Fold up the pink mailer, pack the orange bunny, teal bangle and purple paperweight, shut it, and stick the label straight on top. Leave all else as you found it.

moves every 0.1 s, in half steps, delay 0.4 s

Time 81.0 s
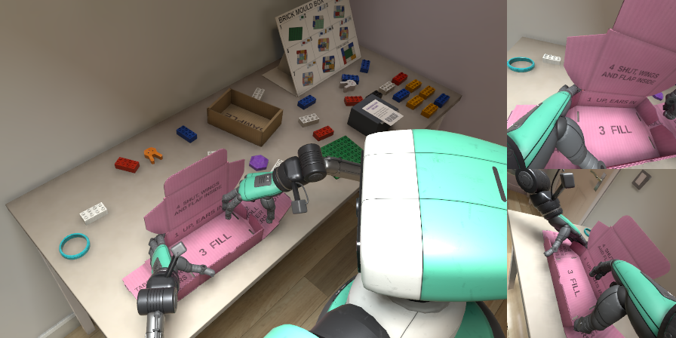C546 R510701410490599501401490507082t515498624i523594625m506596625r490541566l478539560e615688423 L474723394556561555575490435096t515537606i521370607m504369608r488369604l469375584e475696267

R545510563496476516500t500505500i500495500m500495500 Li500503502
R538510550496478518500t500504500i500495500m500495500
R542516546494478523500t500504500i500495500m500495500
R553526546491480525500t500504500i500495500m500495500
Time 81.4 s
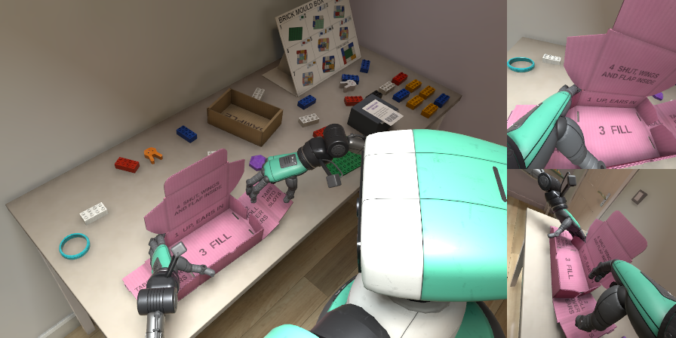C546 R524702427480598497403480487069t515504624i523587625m506589625r490541566l478539560e640672422 L474723394556561555575490435096t515537606i521370607m504369608r488369604l469375584e475695267

R558536544490480530500t500504500i500496500m500495500
R553542543488480531500t500504500i500495500m500495500
R535546536487480532500t500504500m500495500
R512548524486480531500t500507500i500495500m500495500
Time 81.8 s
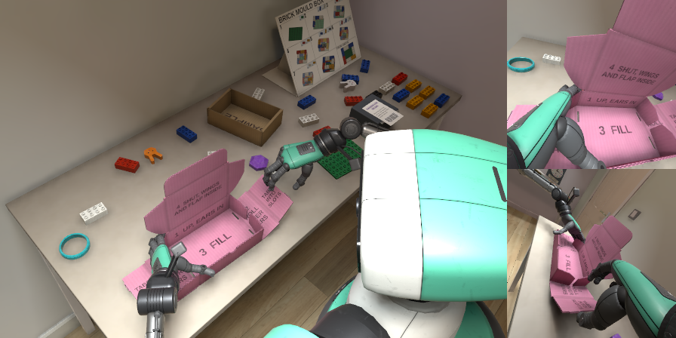C546 R531704437468594491409467474059t515509624i523581625m506584625r490541566l478539560e644671418 L474723394556561555575490435096t515537606i521370607m504369608r488369604l469375584e475695267

R489558508484478530500t500504500i500496500m500495500
R476560498486478525500t500504500m500496500
R479542496491486514500t500504500m500497500
Rt500502500i500499500m500499500
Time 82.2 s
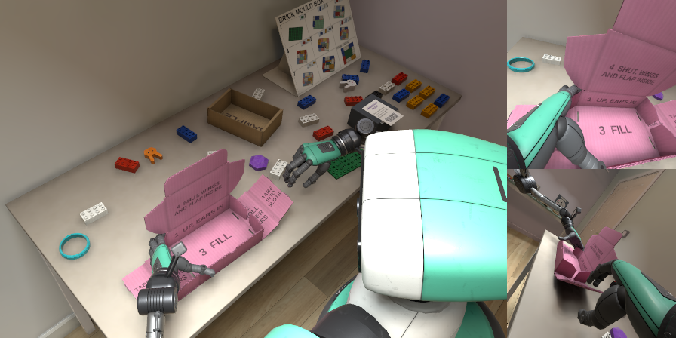C546 R542711446450584478424445466049t515513624i523576625m506578625r490541566l478539560e643684411 L474723394556561555575490435096t515537606i521370607m504369608r488369604l469375584e475696267

R497502500500500500500t500507499i500496499m500497499r500500499l501500499 Lt488495503
Rt500501500i500499500m500499500r500499500l501500500
R496500499t500503500i500499500m500499500
R482496487499500501500t500499500i500502500m500501500r500500501
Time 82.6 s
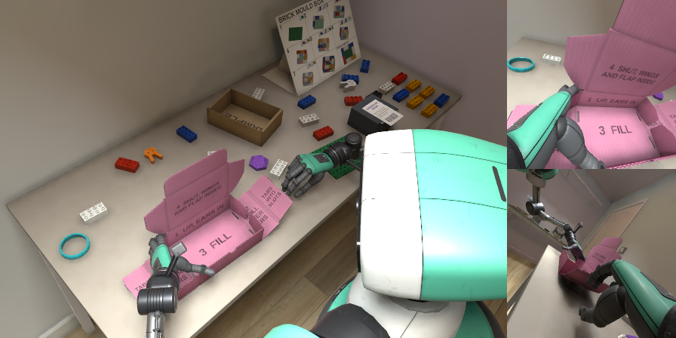C546 R539722446440571463440429463039t515518624i523572625m506573625r490541566l478539560e630694411 L474723394556561555575490435096t515537606i521370607m504369608r488369604l469375584e475696267

R469492474t500498500i500503500m500502500 Lt488495502
R462482467t500494500i500507500m500506500
R459474464t500497500i500504500m500504500e503500497
R458470463t500493500i500508500m500509500e503498500 Lt488495502
